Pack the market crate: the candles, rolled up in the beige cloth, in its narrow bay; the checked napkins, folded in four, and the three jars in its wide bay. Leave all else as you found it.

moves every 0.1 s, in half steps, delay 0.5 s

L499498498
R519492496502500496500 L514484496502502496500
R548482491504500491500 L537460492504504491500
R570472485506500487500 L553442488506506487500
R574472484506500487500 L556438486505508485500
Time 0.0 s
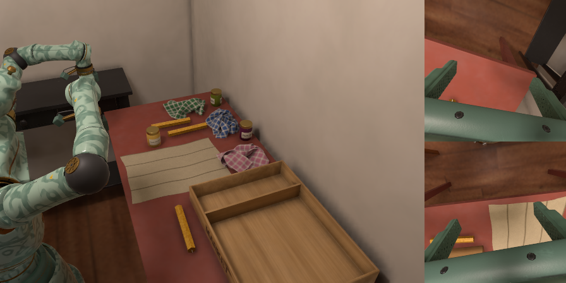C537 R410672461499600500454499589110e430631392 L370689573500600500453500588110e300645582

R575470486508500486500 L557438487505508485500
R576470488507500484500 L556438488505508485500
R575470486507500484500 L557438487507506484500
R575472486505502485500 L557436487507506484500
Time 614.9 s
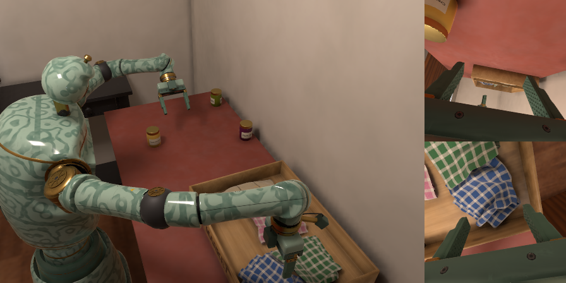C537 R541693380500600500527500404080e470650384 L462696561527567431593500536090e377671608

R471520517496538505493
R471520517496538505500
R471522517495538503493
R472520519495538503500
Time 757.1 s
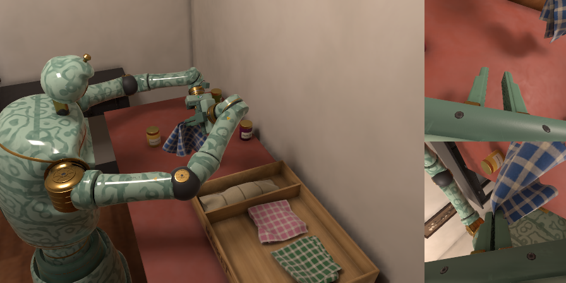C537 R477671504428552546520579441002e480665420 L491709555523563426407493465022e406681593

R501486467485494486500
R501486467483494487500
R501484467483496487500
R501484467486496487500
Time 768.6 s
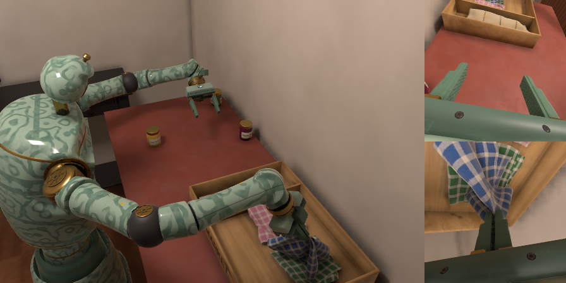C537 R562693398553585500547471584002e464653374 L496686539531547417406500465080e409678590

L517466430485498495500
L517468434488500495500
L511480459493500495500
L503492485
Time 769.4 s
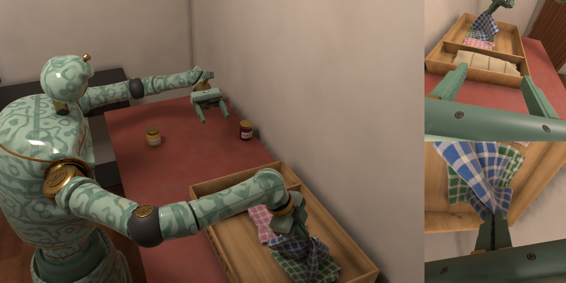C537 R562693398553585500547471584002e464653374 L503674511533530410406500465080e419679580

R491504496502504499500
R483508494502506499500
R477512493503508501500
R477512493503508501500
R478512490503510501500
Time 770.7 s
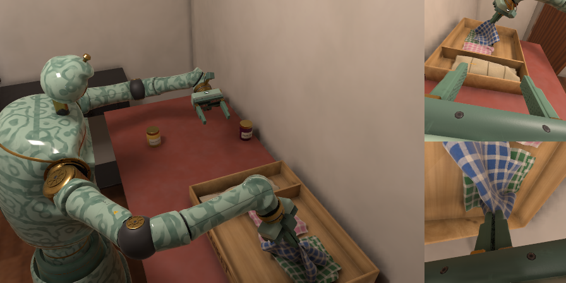C537 R554698395553585496556468576002e459656366 L503674510534529410406500465080e419679580

R481516491507508500500
R482518492508508502500
R481518491508510502500
R481518491507510500500
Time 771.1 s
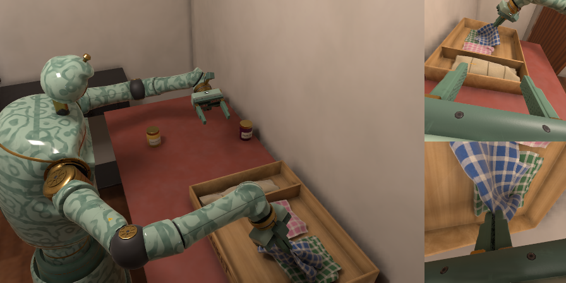C537 R549702393552585497561465571002e455658362 L503674510534529410406500465080e419679580

R481516491507508500500
R487510494
R495504496503502501500
R498500501
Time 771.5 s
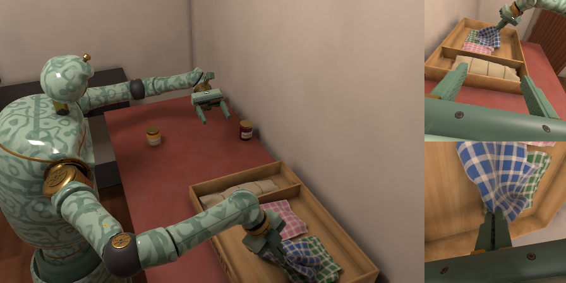C537 R546705391552586499566462565002e452661359 L503674510534529410406500465080e419679580

hold
hold
hold
R494504494501500502500
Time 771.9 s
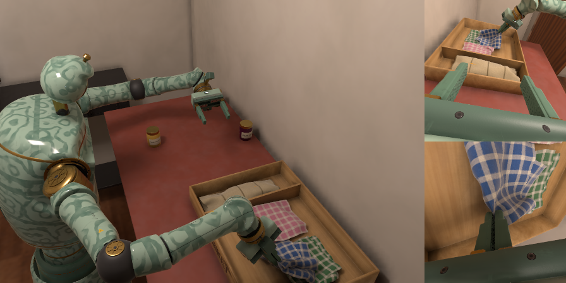C537 R543708390551586500569459560002e450662357 L503674510534529410406500465080e419679580

R490512487504502502500
R488516484505502504500
R488514484505502504500
R486514485505502504500
R486516485504504502500
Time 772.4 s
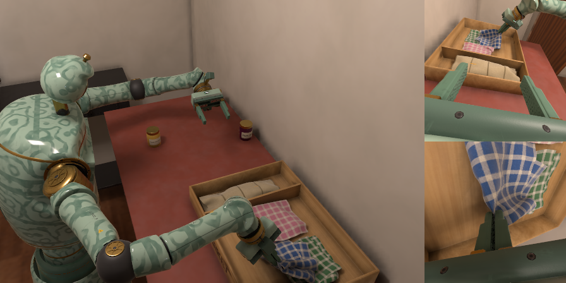C537 R543708390551586500569459560002e450662357 L503674510534529410406500465080e419679580

R488514484505504504500
R490512483505504504500
R490512483507502505500
R490512483506502503500
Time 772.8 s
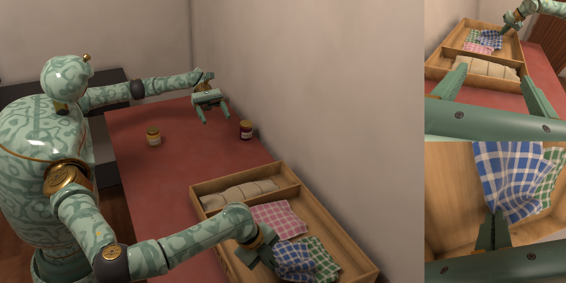C537 R540712387549587502571459557002e447664355 L504674510534529410406500465080e419679580

R490512483506504503500
R490512483505504504500
R491510484503504505500
R491508484502506503500
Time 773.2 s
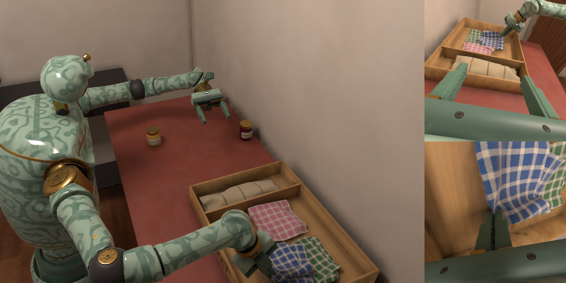C537 R538715384546589504573459554002e445665354 L503674510534529410406500465080e419679580

R492506486500508504500
R494506485499508503500
R495506487499506503500
R492508486499506503500
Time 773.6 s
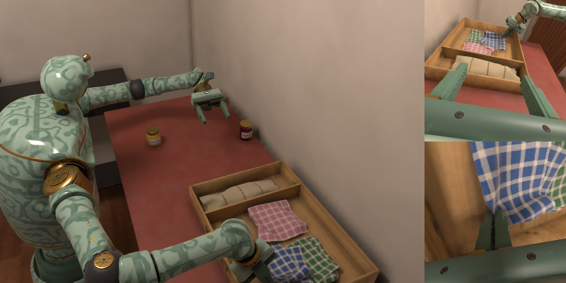C537 R536718380544590506576459551002e444666352 L503674510534529410406500465080e419679580

R495504491
hold
hold
hold
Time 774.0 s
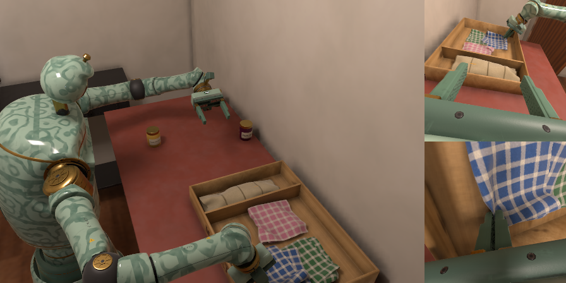C537 R535719377542591505579461547002e443666352 L503674510534529410406500465080e419679580

hold
R497502499501502502516
R497502499500502504500
R499502498500502504500
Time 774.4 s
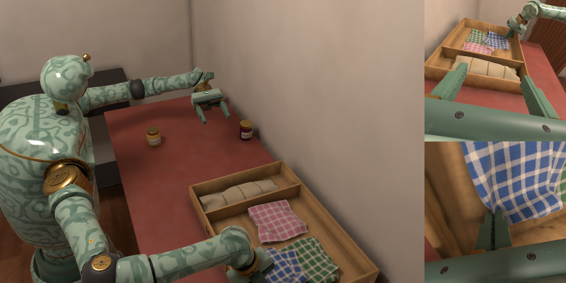C537 R535720376541591504581462545002e443666352 L503674510534529410406500465080e419679580

R500500500500502504500
R497500499500504504500
R497500499500504507500
R497500499498502508500
R496498500499502510500
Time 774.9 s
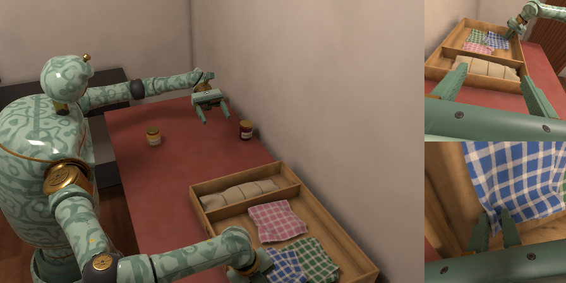C537 R534721376539592503582463545018e443666352 L503674510534529410406500465080e419679580

R494496497497504511500
R492496498498504513500
R492496498496506514500
R492494498496506516500
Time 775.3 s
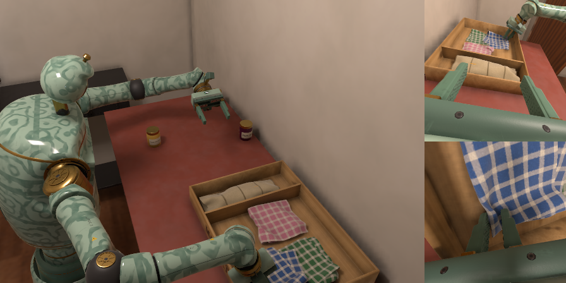C537 R534721376535594502584468543018e446665354 L503674510534529411406500465080e419679580

R494492497496504516500
R494490497496504516500
R493484500497504515500
R491480501499504514500
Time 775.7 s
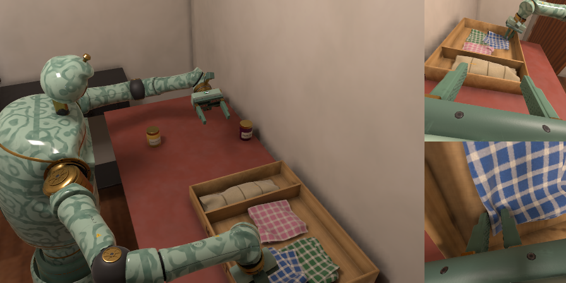C537 R533721375526596500588476541018e448664356 L503674510534529411406500465080e419679580

R491478501500504512500
R494476501500506512500
R494466506505506509500
R498454513510504506500
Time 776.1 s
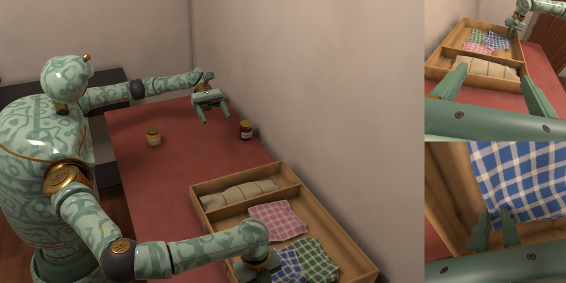C537 R532719375515599497591487538018e453662359 L504674510534529411406500465080e419679580

R499444514513504502500
R499448514511504503500
R499466510507502500500
hold
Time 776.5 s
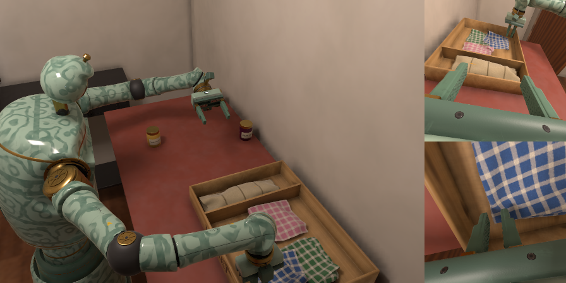C537 R530714375507600498593494535018e455660362 L504674510534529411406500465080e419679580

hold
hold
hold
hold
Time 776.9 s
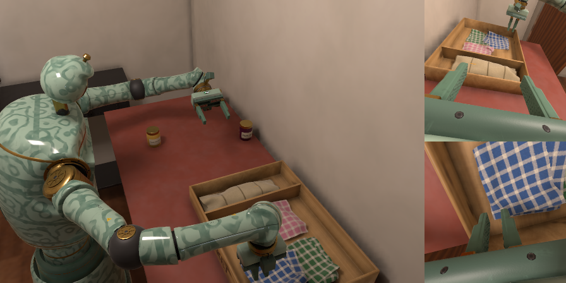C537 R530704378505600506594493533018e456657363 L503674510534529410406500465080e419679580

R498500501
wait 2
R500498500
hold
R499496503500502500540
R505482516506504499540e503488505
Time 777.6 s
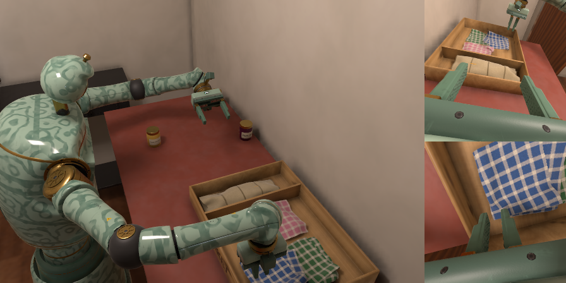C537 R530704378506600506594493533018e456657363 L503674510534529410406500465080e419679580

R514466531511506496540
R518458538515508494525
R519458540515508494500
R519456540515508494500
R517456541514508492500
R516456539514508492500
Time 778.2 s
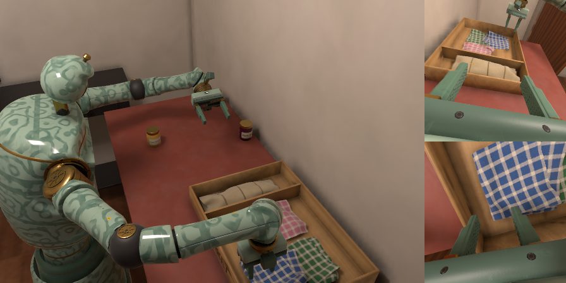C537 R531702381506599509595491531058e457655365 L504674510534529411406500465080e419679580

R517460537513506495500
R511474523510504497500
R503490510503502498500
hold
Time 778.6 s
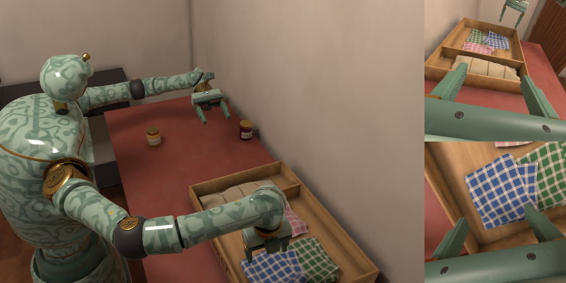C537 R535693389511598518596484524084e459652367 L504674510534529410406500465080e419679580

hold
R507522508495498499497
R514544515488496500500
R518556519487496501497
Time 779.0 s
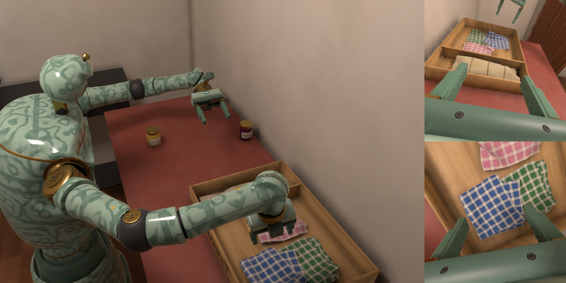C537 R538686395516596525596479519084e460651369 L504674510534529410406500465080e419679580

R519556521487496501500
R517556520486496499497
R517554520486496499500
R518554519486498499497
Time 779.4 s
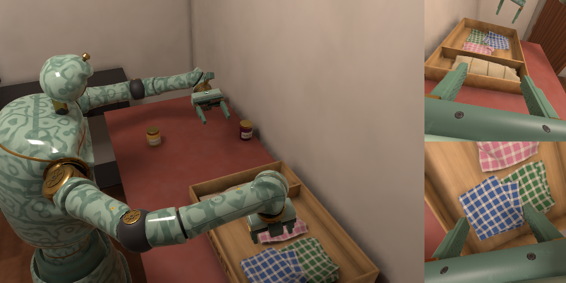C537 R539688395516596524596479519081e461651369 L503673510534529410406501465080e419679580

R518554519486498499500
R511544515490498499497
R504532507497498499500
R502526503502500499497
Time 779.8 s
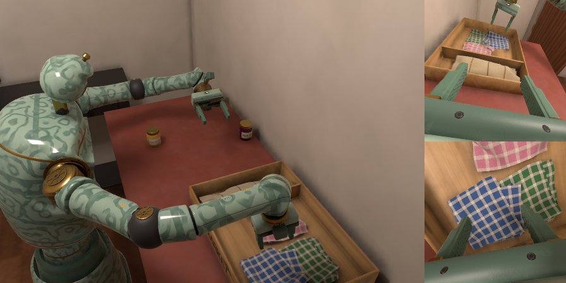C537 R543700400515598514596482524075e465654374 L504674510534529411406500465080e419679580

R501528502
R502528503500500500497
R501526502
R501514502499500498497
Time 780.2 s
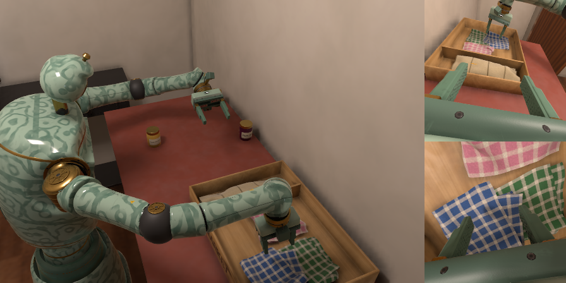C537 R547712404514599505595485527069e469658380 L504674510534529411406500465080e419679580

hold
R498498501500500500497
hold
R499498498500500500497
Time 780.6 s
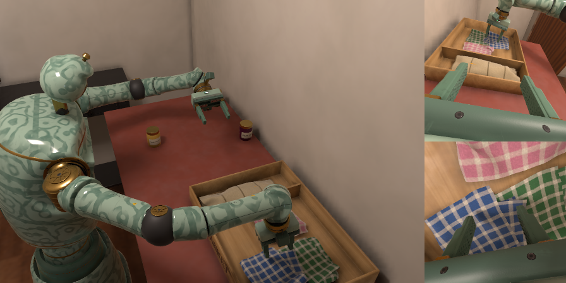C537 R547717404514599506595485527063e470661380 L504674510534529411406500465080e419679580

R499498498
R497498499500500500497
hold
R500500500500500500497
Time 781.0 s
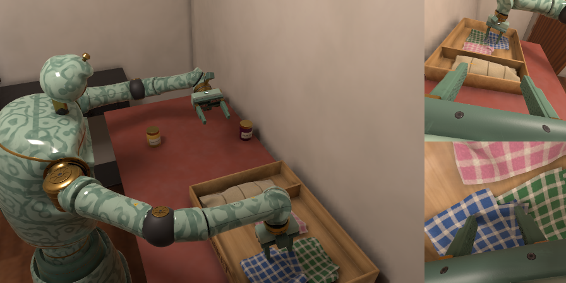C537 R547719405515599506595484527057e470662381 L503674510534529410406500465080e419679580

R500504500
R498506501500500500497
R498506501
R499504498500500500497
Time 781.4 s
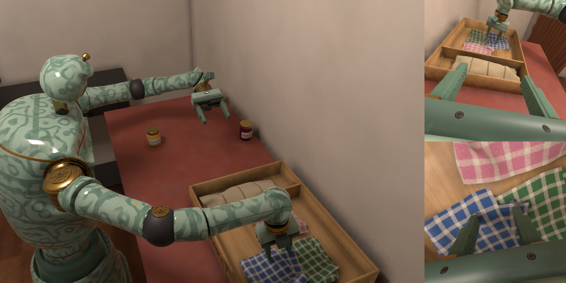C537 R547719404514599506595485527051e470662381 L503674510534529410406500465080e419679580

R499506498
R500504500500500500497
R498502501
R498500501500500500497
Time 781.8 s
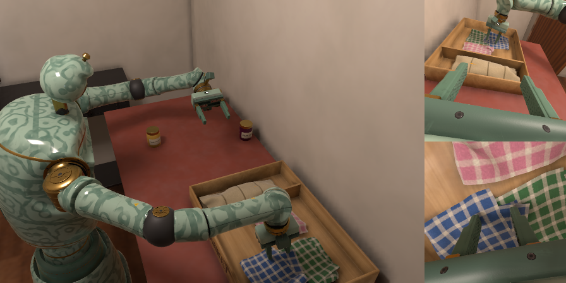C537 R547720405514599506595485527045e470662381 L504674510534529410406500465080e419679580

hold
R499498498500500500497
hold
R498498501502500499497
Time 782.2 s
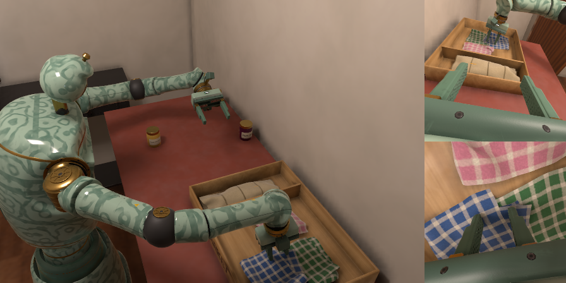C537 R548721404514599506595485527039e470663381 L504674510534529410406500465080e419679580

hold
R497498499500500500497
R499498498
R500498500500500500497
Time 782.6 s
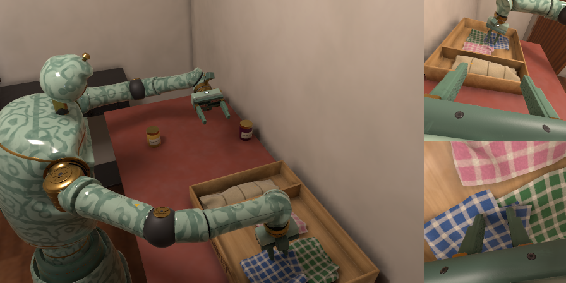C537 R548722404514599505595485527033e470663381 L504674510534529410406500465080e419679580

hold
R498500501500500500497
hold
R497498499500500500497
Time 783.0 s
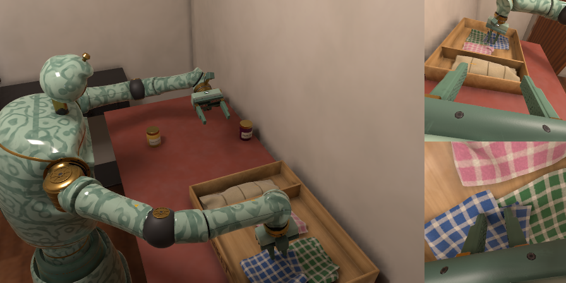C537 R547721404514599506595485527027e470663381 L504674510534529410406500465080e419679580

R499498498
R499498498499500498497
hold
R498498501500500500497
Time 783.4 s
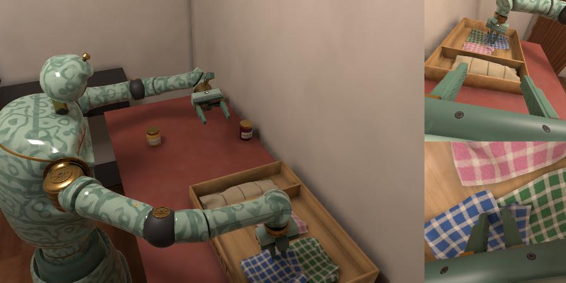C537 R547722405514599506595485527021e470663381 L503674510534529410406500465080e419679580

hold
R500498500500500500497
R499498498
R499498498500500500497
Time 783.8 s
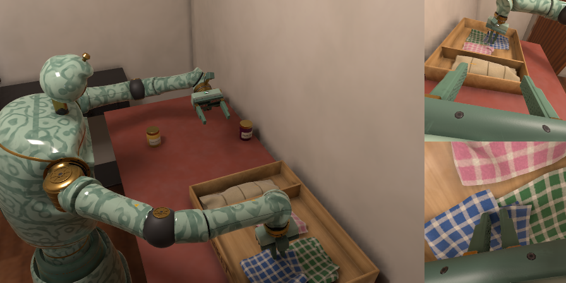C537 R547722405515599506595484527015e470663380 L504674510534529410406500465080e419679580

hold
hold
R498502501
R497504499
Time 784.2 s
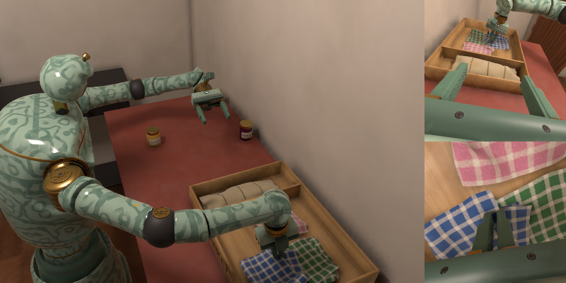C537 R548721405515599506595484527008e470663381 L504674510534529410406500465080e419679580

R497506499
R497506499
hold
hold
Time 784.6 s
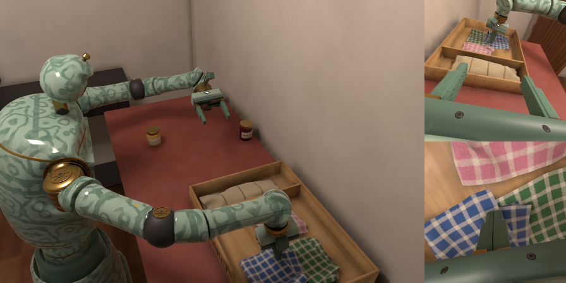C537 R548721404515599506595484527000e470663381 L504674510534529410406500465080e419679580

hold
R499500498
hold
R498502501
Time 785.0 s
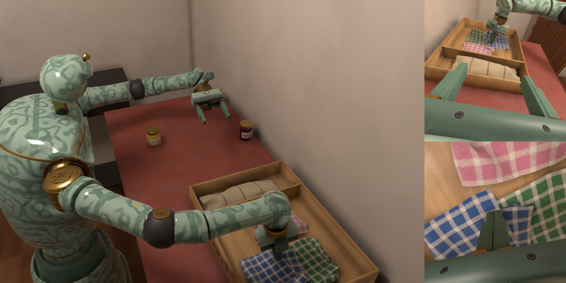C537 R547723404514599506595485527000e470663381 L503674510534529410406500465080e419679580

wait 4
R499502498
hold
R499504498
hold
hold
R503504498
R506504499
R510504497
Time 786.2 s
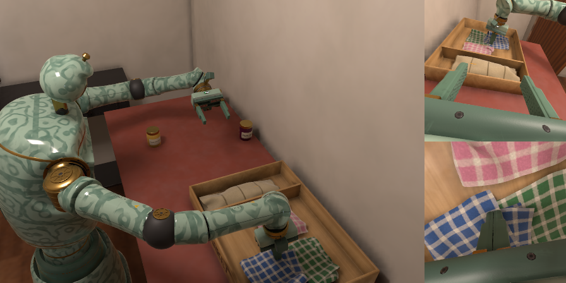C537 R547723404515599506595484527000e470663380 L503674510534529410406501465080e419679580

R511502498
R512502497
R512502497
R511502498
R509502499
R506502499
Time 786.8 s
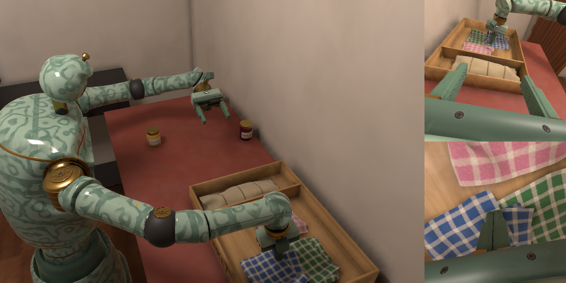C537 R549723404514599506595485527000e471664383 L503674510534529410406501465080e419679580

hold
hold
R499496498
R499492498
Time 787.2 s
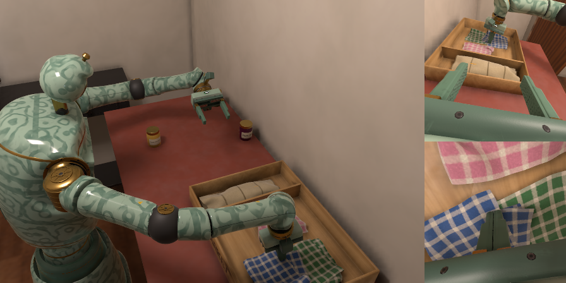C537 R551723404514599506595485527000e472664385 L503674510534529410406501465080e419679580

R500488500
R498484501497500499500
R496486505487500498500
R493492509477498497500
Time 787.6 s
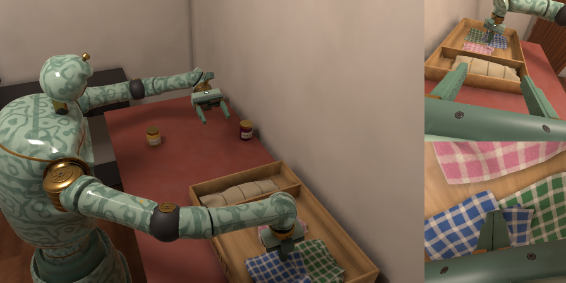C537 R551723404514599506595484527000e472664386 L503674510534529410406500465080e419679580

R491496512472498496500
R489496513470500497500
R488494512470500497500
R488494512470500497500
